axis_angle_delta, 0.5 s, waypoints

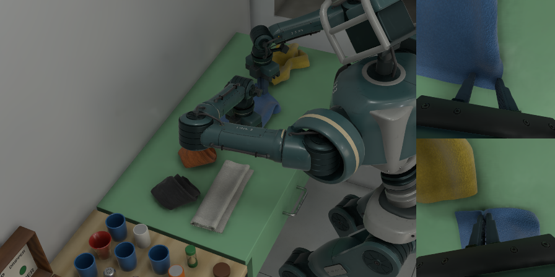R 520 -149 804, 0 -1 -100, -99 12 0, 4. L 421 72 796, 0 0 -100, -99 11 0, 40. Base. Camera -533 1157 2174, 52 -51 -68, -75 -66 -8

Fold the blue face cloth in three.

right position: 0.0 0.0 0.0; rotation: -0.05 0.08 1.00 0.1; gripper: 0.0
left position: 0.2 0.0 1.7; rotation: 0.18 0.98 -0.05 0.3; gripper: 4.0
base: 0.0 0.0 0.0
